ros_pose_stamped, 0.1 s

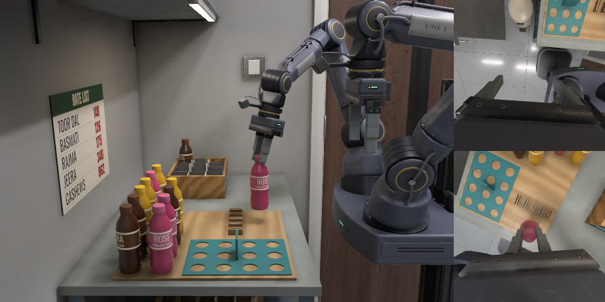R 406 -10 203, 22 14 -97, 51 -86 0, 28. L 218 382 335, 0 0 -100, 0 -100 0, 110. Base. Camera 438 1218 510, 5 -97 -23, -100 -5 -2
right_pose: {position: {x: 0.4056, y: -0.0095, z: 0.2035}, orientation: {x: -0.956, y: -0.264, z: -0.126, w: 0.037}}
right_gripper: {position: 0.0278}
left_pose: {position: {x: 0.2178, y: 0.3824, z: 0.3353}, orientation: {x: 1.000, y: 0.000, z: -0.001, w: 0.001}}
left_gripper: {position: 0.1100}
base: {forward: 0.0000, left: 0.0000, turn_left: 0.000}

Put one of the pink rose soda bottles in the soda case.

right_pose: {position: {x: 0.4307, y: -0.0532, z: 0.2191}, orientation: {x: -0.968, y: -0.216, z: -0.127, w: 0.030}}
right_gripper: {position: 0.0180}
left_pose: {position: {x: 0.2176, y: 0.3824, z: 0.3353}, orientation: {x: 1.000, y: 0.000, z: 0.000, w: 0.000}}
base: {forward: 0.0000, left: -0.0002, turn_left: 0.000}
